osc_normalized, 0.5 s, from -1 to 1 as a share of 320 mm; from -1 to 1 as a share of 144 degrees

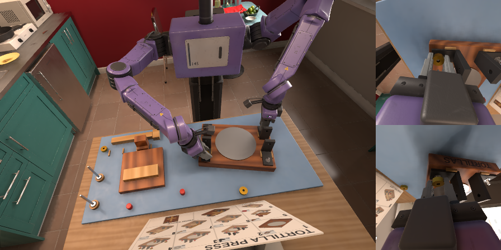R 562 -30 82, -12 46 -88, -96 -27 -1, 29. L 431 225 77, 0 0 -100, 97 -25 0, 27. Base. Camera 950 -41 709, -65 -8 -76, -1 100 -9

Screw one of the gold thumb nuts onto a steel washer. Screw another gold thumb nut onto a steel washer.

[-0.001, 0.001, -0.005, 0.000, 0.000, 0.000, 0.18, -0.001, -0.001, -0.003, 0.000, 0.000, -0.083, 0.99, 0.000, 0.000, 0.000]
